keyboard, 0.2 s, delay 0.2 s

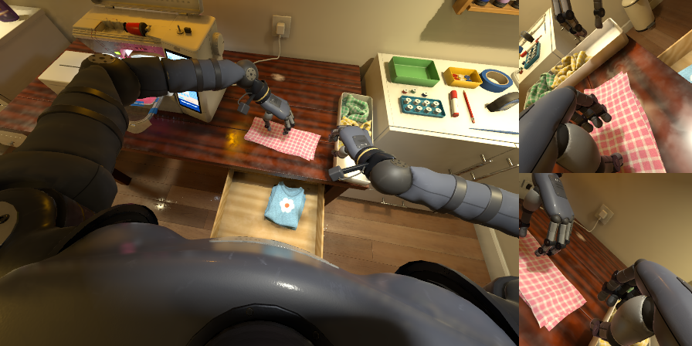R 235 474 316, -4 92 39, -11 -39 91, 24, tips 15 27 125, 21 66 125, 4 66 125, -12 67 122, -27 69 109. L 65 531 423, 4 100 -1, -97 4 23, 43, tips 15 -18 124, 21 -76 125, 4 -77 125, -12 -77 122, -28 -79 110. Base. Camera 802, 0 91 42, 100 0 0

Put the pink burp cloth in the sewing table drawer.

L> d8 f9 w2 e2
